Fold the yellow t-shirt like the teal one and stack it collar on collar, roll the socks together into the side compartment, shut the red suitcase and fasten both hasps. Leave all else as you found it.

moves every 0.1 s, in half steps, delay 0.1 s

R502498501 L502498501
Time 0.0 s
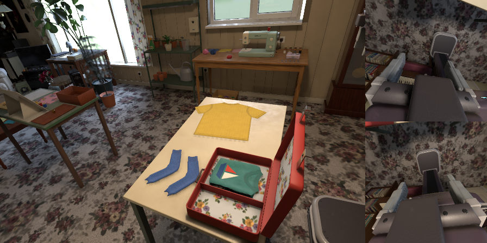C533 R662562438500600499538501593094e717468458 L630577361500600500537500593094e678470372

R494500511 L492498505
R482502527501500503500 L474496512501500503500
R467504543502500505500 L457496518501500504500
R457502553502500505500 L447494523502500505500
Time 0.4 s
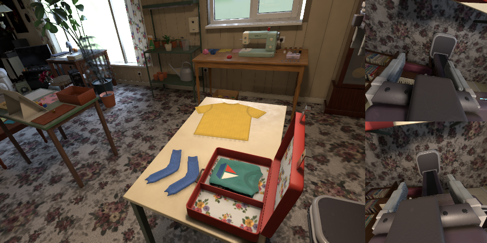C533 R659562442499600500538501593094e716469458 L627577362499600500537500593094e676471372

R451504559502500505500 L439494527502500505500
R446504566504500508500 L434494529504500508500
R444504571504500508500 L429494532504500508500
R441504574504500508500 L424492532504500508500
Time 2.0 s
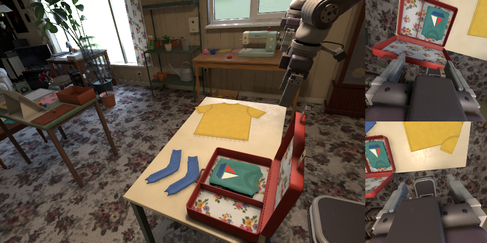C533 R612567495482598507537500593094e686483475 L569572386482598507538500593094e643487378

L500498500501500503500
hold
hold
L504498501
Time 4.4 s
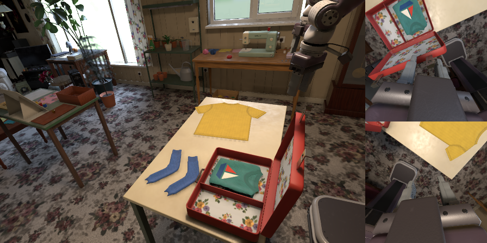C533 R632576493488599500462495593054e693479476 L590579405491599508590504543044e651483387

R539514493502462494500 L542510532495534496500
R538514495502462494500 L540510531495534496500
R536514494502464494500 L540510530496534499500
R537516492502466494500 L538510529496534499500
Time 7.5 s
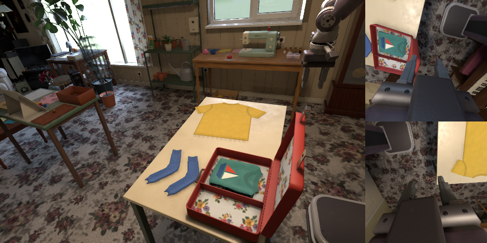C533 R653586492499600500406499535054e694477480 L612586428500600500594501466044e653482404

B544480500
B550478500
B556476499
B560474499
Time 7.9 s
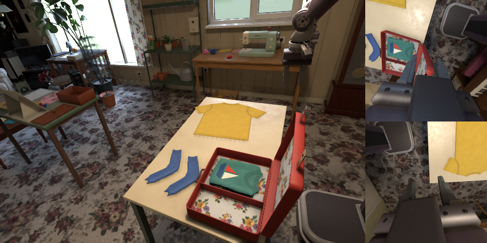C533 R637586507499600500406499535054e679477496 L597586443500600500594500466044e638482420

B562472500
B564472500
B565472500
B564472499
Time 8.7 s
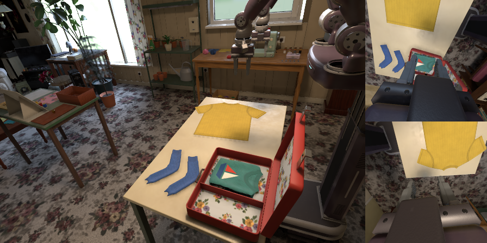C533 R598587548499600499406500535054e641477535 L557586484500600500594500466044e600482460

B538483500
B529487500
B521491500
B511495500
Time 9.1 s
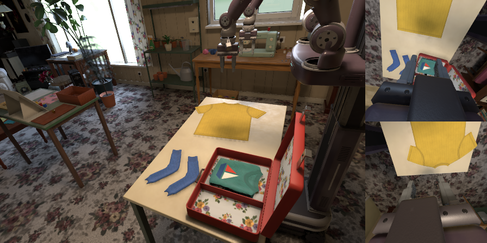C533 R587587560500600499406500535054e631477545 L546586496500600500594500466044e590482470

hold
hold
hold
hold
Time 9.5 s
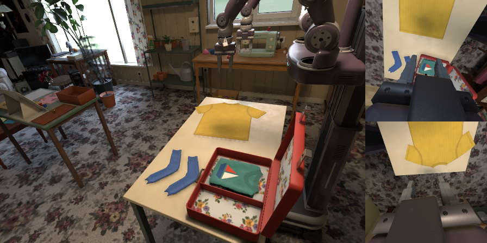C533 R586586561499600500406499535054e630476546 L545586497500600500594500466044e589482471

hold
hold
hold
hold
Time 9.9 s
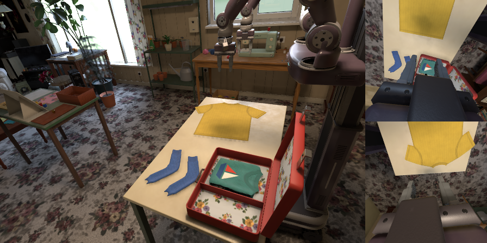C533 R586587561499600500406500535054e630477546 L545586497500600500594500466044e589482471

hold
R503500499 L503500499
R500510500e497512501 L500510500e497512501
R500524500e500526500 L500524500e500526500
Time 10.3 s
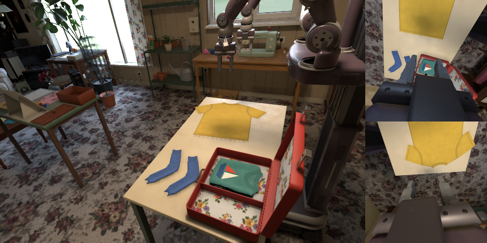C533 R586587561499600500406499535054e630477546 L545586497500600500594500466044e589482471

R503536499e500538500 L501536498e501538498
R503542499e497542501 L503542499e500544500
R503552499e492548504 L503552499e494548504
R503548499e495548502 L503548499e495546502
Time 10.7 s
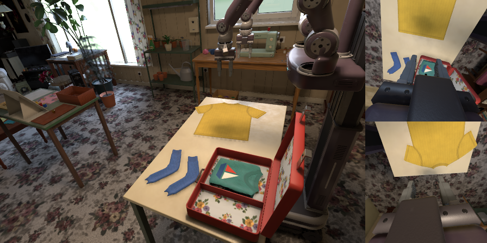C533 R586595561499600500406500535054e629486547 L545595497500600500594500466044e588492471

R501542498e500544500 L503542499e497544501
R501540498e500542500 L503540499e500544500
R503540499e500542500 L503540499e500544500
R503542499e500544500 L503542499e500544500
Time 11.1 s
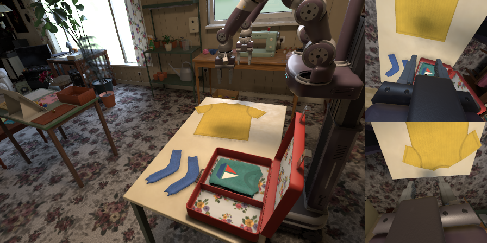C533 R586605561499600500406500535054e629495547 L545605497500600500594500466044e588501471

R503542499e500544500 L503542499e500544500
R503542499e500544500 L503542499e498544499
R503540499e500544500 L501540498e500544500
R500542500e500544500 L501542498e498544499
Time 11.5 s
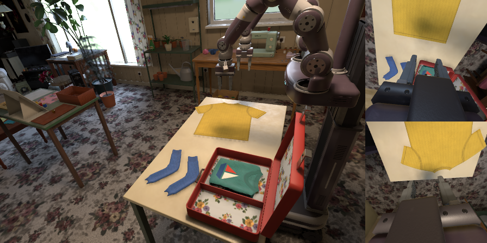C533 R586614561499600500406500535054e629505547 L545614497500600500594500466044e588510471

R503542499e500546500 L503542499e500546500
R503544499e500546500 L503544499e499546502
R503544499e497546501 L503544499e499546502
R501538498e500542500 L503538499e500542500
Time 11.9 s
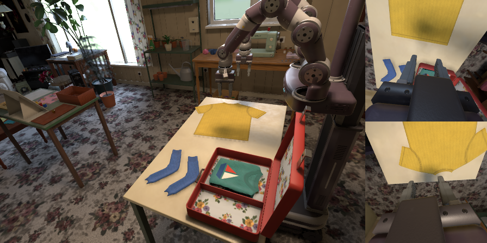C533 R586623561499600500406500535054e629512547 L545622497500600500594500466044e588517471

R501528498e507538498 L500528500e505538498
R503516499e507524498 L500516500e503524497
hold
L503498499
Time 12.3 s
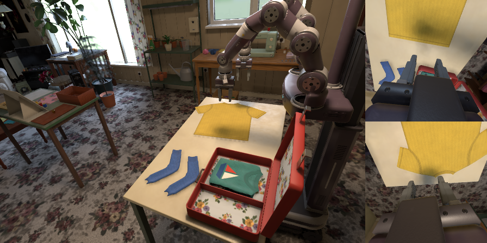C533 R586629561499600500406500535054e630519546 L545629497500600500594500466044e589525471

hold
hold
hold
R510518495 L511520493
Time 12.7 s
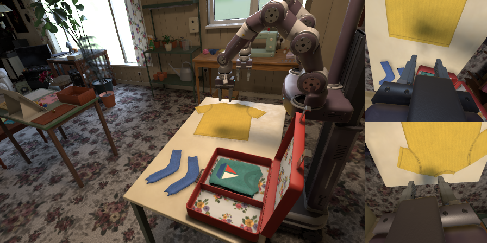C533 R586629561499600500406500535054e630519546 L545629497500600500594500466044e589525471

R520540490 L521542489
R529560485 L529560485
R533570484 L533568484
R538578482 L538580482
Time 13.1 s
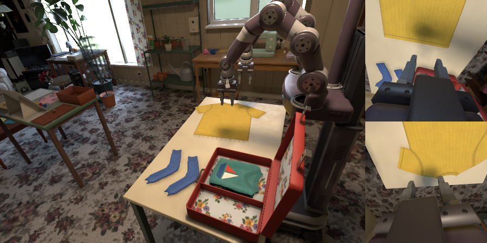C533 R590638559500600500406500535054e625523548 L549638495500600500594500466044e586528473

R541584481 L541586481
R544590478 L544590478
R544592478 L544592478
R544590480e442568513 L542590477
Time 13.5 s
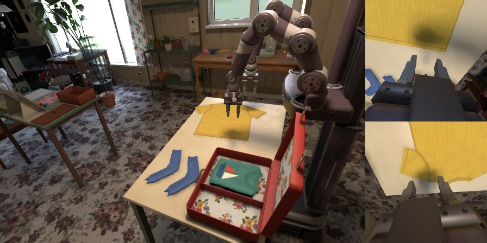C533 R597654555500600500406500535054e618531550 L556654492500600500594500466044e582535476

R544588480e437576515 L542588477
R539580480500500500500 L539580480
R537574481 L536574483
R531562484 L531562484
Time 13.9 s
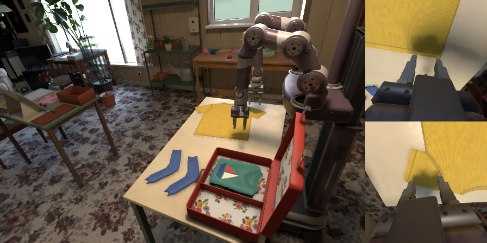C533 R607675551500600500406500535054e604550553 L566675487500600500594500466044e575551482

R526548488 L526548486
R515528493 L515528493
hold
hold
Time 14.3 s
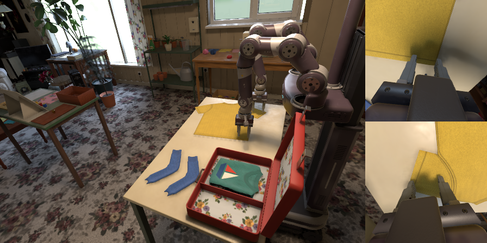C533 R611684549500600500406500535054e601558553 L570684485500600500594500466044e573557483

hold
hold
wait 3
R500500500 L501500498
R500502500 L501502498
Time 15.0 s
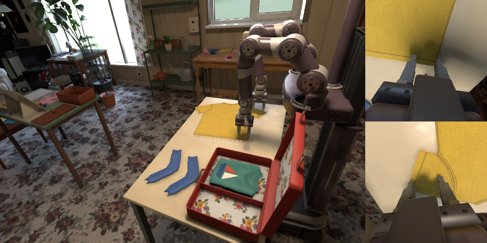C533 R611684549500600500406500535054e601558553 L569684485500600500594500466044e573557483

R501502498 L503504499
R503502499 L503504499
R503504499
R500504500 L500502500
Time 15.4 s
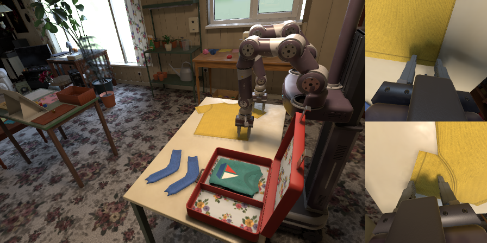C533 R611685549500600500406500535054e600559553 L570685485500600500594500466044e573558484

R500504500 L500504500
L503504499
R503502499 L503504499
R501504498 L503504499
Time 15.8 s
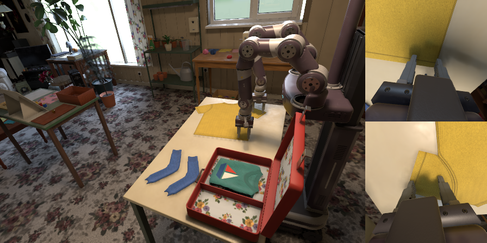C533 R611685549500600500406500535054e600560553 L570686485500600500594500466044e572559484

R501504498
R502502501 L500502500
R502502501 L500504500
R501504498 L503504499
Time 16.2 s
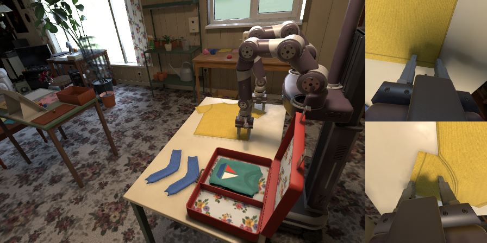C533 R611686549500600500406500535054e600561553 L569687485500600500594500466044e572560484

R501504498 L503504499
hold
R502502501 L501504498
R503504499
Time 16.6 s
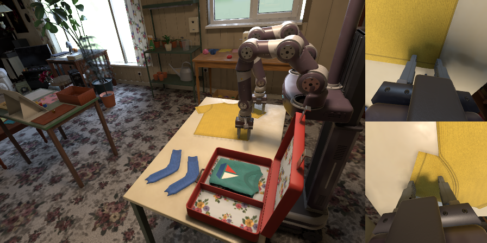C533 R611687549500600500406500535054e599562553 L569688485500600500594500466044e572561484

L502502501
L502502501
hold
hold
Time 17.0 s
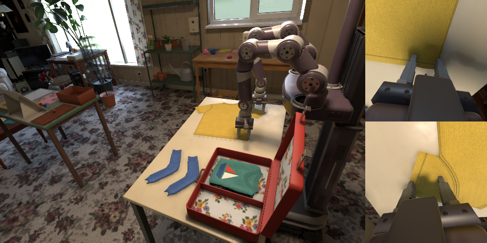C533 R611688549500600500406500535054e599562553 L570688485500600500594500466044e572561484

R500500500
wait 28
R501502498
R501504498 L501502498
R502504501
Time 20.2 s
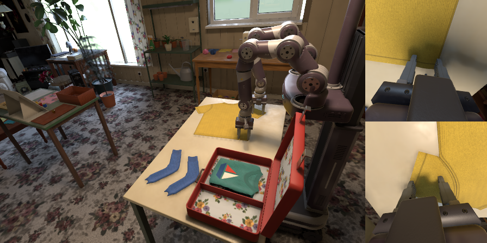C533 R611688549500600500406500535054e599562553 L570688485500600500594500466044e572561484

R502504501
hold
L503504499
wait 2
R501502498 L501502498
hold
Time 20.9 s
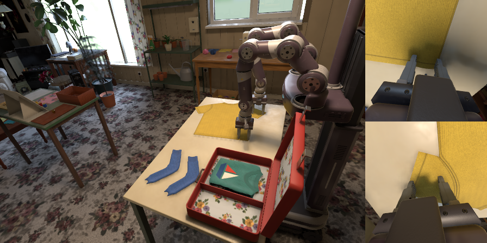C533 R611688549500600500406500535054e599563553 L569688485500600500594501466044e572562484

hold
R502502501
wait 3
R501502498500498500492 L502502501500500500492
hold
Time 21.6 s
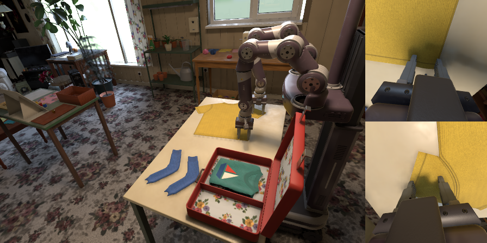C533 R611688549500600500406500534052e599563553 L570688485500600500594501466044e572562484

R503502499500500500500
R502504501500500500492 L503504499498500499492
hold
R502502501500500500492 L503502499501500498492
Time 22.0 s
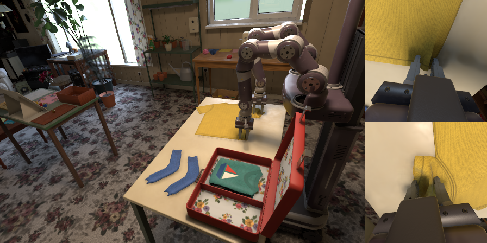C533 R611688549500600500406500534038e599563554 L569688485499600500594501465028e572562485

L501502498501500498500
R503502499500500500492 L501504498500500500492
hold
R501504498500500500492 L505502498500500500495
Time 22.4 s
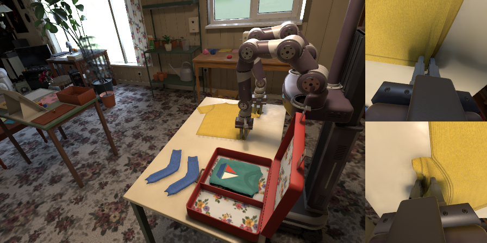C533 R611688549500600500406500534023e599563554 L569688485499600500594501465013e572562484

hold
R501502498500500500494 L503504499499500497497
hold
R502502501500500500497 L501502498500500500500
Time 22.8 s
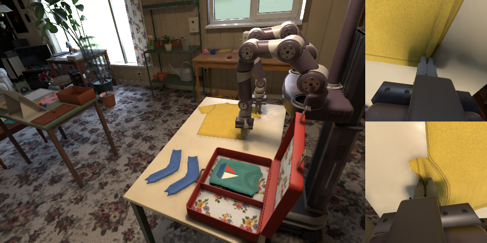C533 R611688549500600500406500534009e599563553 L569688485500600500594500465004e572562484

R502502501
R503504499500500500497 L503504499500500500497
hold
R503502499 L503502499
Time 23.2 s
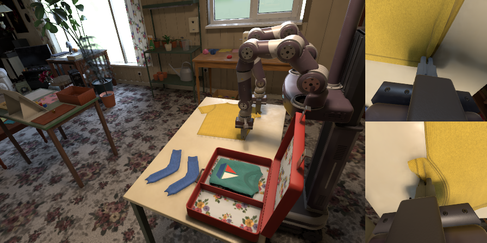C533 R611688549500600500406500534004e599563554 L569688485500600500594500465004e572562484

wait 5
R503504499
L503504499
hold
hold
R503502499 L503502499
hold
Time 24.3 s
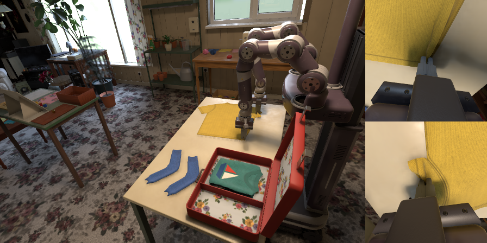C533 R611688549500600500406500534004e599563554 L570688485500600500594500465004e572561485

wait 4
R496486501499500497500 L500496500499500496500
R490470505499500496500 L497488501496498492500
R485460507498500493500 L493482502495498492500
R483458507498500493500 L493480502495500492500
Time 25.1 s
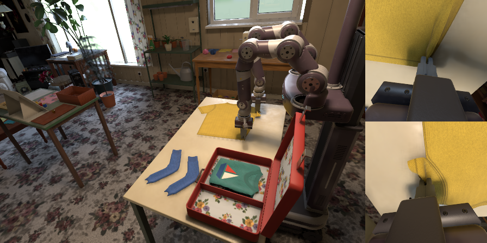C533 R609685550502600499406502534004e601557553 L569687486503600498594496466004e572560484

R480460508498500493500 L490480503495500492500
R477462511498500493500 L492482504496500492500
R472464511498500493500 L494486504496500492500
R471468511498500493500 L492486504495500492500
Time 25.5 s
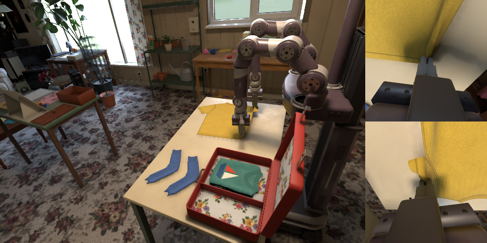C533 R604676552507600498406507535004e603549553 L567683486509599495594490466004e571557484

R468470512498500493500 L490486503495500492500
R467472516498500493500 L488486504495500492500
R464478517498500495500 L490490505495500492500
R465482515498500495500 L490492505495500492500
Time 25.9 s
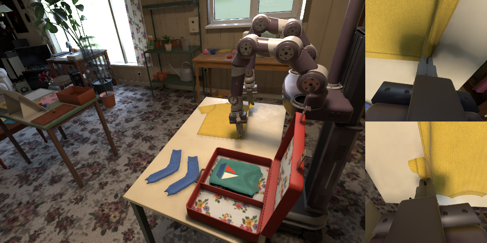C533 R597670555512599496407512535004e604545553 L565680487515598491593483467004e570557484

R463486514498500493500 L487492506495500492500
R462490516498500493500 L488492504495500492500
R460494515498500493500 L488494504495500492500
R462498516498500495500 L488498504496500492500
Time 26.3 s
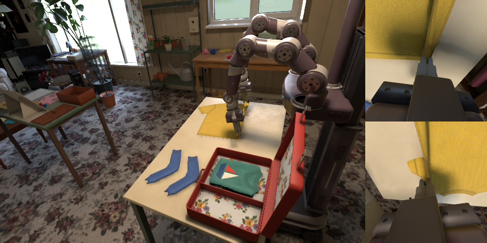C533 R589668558517598495408517534004e602546554 L562679488521597487591476467004e569558485

R462504516498498495500 L487500506496500492500
R462508516498500495500 L488502504495500492500
R465512513498500493500 L488502504495500492500
R467516514498500493500 L490504505495500492500
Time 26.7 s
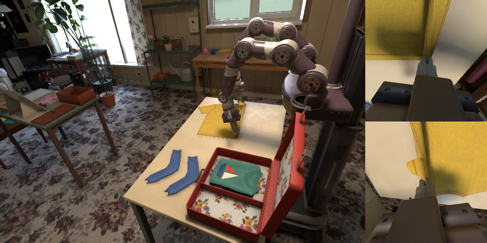C533 R581669561521598493409522534004e598552556 L559679489527595484590469468004e567561485

R470520512498500495500 L490506505496500492500
R470522512498500495500 L492510504496500492500
R472526511498500495500 L492510504495500492500
R475530510498500495500 L492510504495500492500
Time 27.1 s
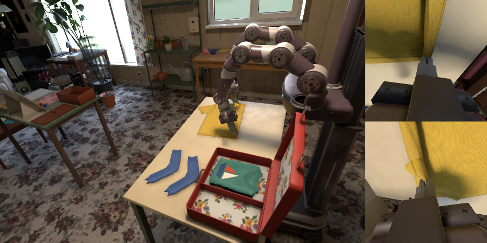C533 R575673564525596491410527533004e595558558 L557680490532593481588464469004e565565486

R478532509499500496500 L493512502495500492500
R480534508500500494500 L495514502496500492500
R485536507498500493500 L496514501496500492500
R487534506498500495500 L497514501496500492500
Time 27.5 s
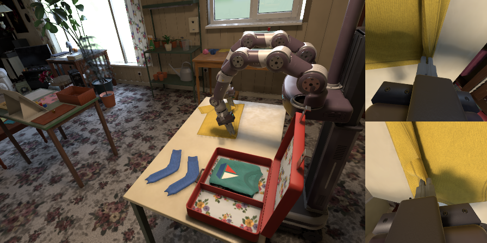C533 R569681566531595490411532533004e590572559 L555683491538590478585457471004e562573487

R495522502
Re490506503 Le488504510
R503498499 Le488498509
R503498499 Le488498510
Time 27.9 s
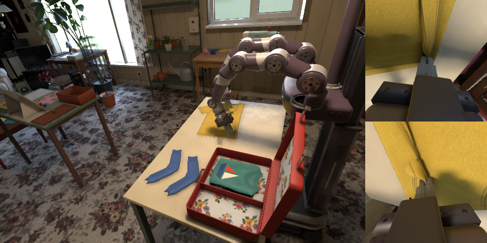C533 R568685566532594489412534532004e589575560 L555685492540588476584454472004e562575487

L501500498
R500498500500500500514 L501500498498500499515
R497498501 L497500501
R493498502502500501500 L495498502499502502500
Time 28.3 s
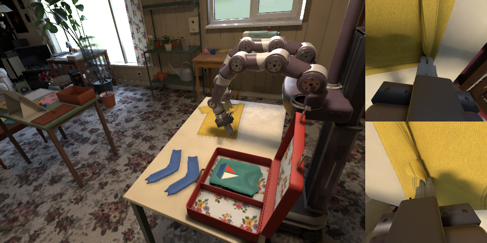C533 R568685566532594489412534532012e589575560 L554685491540588476584454472012e562575487

R490498503503500503500 L492498504
R488498504502500505500 L490498503501500503500
R485498505502500507500 L489500502503500503500
R483500507503500510500 L486500503504500506500
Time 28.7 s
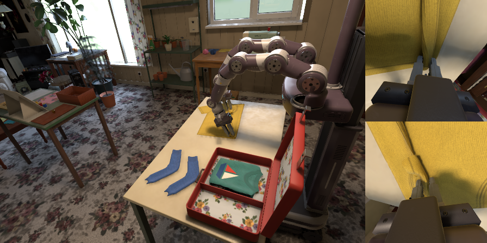C533 R565685567530595490411531533018e589575560 L552685492539589476585455471019e562576487

R481500506503500510500 L485500505505500508500
R483500507503500510500 L485500505505500508500
R483500507503500510500 L485500505504500506500
R483500507503500510500 L485500505504500506500
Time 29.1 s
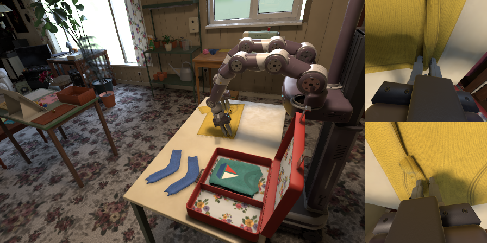C533 R561685569524597492409525533018e589575560 L549685493535591479586460470019e562575487

R480500508503500510500 L485500505504500506500
R480498508503500510500 L485500505504500506500
R483498507503500510500 L485500505504500508500
R483500507505500510500 L485500505504498508500
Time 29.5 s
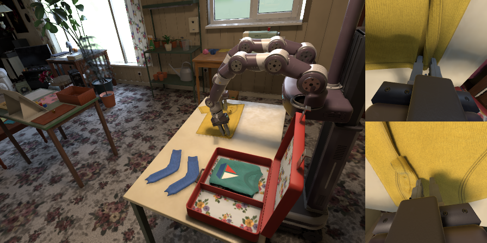C533 R557686570518598494408519534018e589575560 L546686494532593481588464469019e561575486

R483500507505500510500 L485500507506500506500
R481500506503500510500 L485500507506500506500
R480498508503500510500 L485500505504500508500
R482496508503500510500 L485496505504500508500
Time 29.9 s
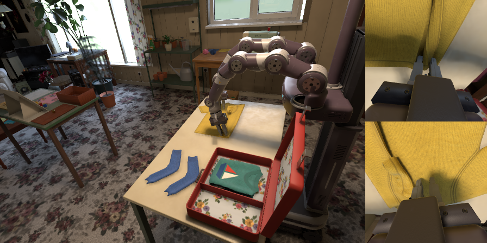C533 R552686572510599496407511534018e589575560 L542686496527595485590470468019e561574486

R485486507503500510500 L485486505505500508500
R488474504503500510500 L487474506507500511500
R488466504505500510500 L488468504508500513500
R490462503504500508500 L488462504508500513500
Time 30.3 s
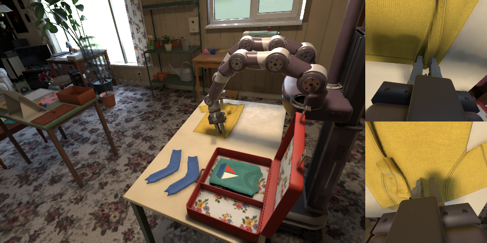C533 R549683573504600499406504534018e590571560 L539683497520597488592477467019e562569485

R493450502502500505500 L490450503507500511500
R496436501 L496436501505500510500
R498428499 L498428499507500511500
R501426498 L501426498507500511500
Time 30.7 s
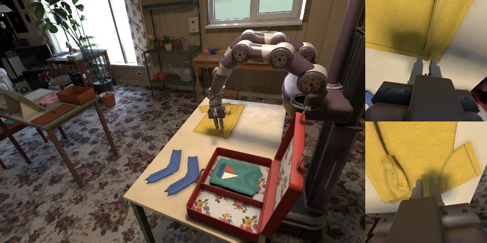C533 R547672574500600500406500534018e592561559 L537672498511599493593487466019e566556482

R501426498 L498426499505500508500
R499426497 L498426499505500508500
R499428497 L497428501505500508500
R499432497 L498434499505500510500
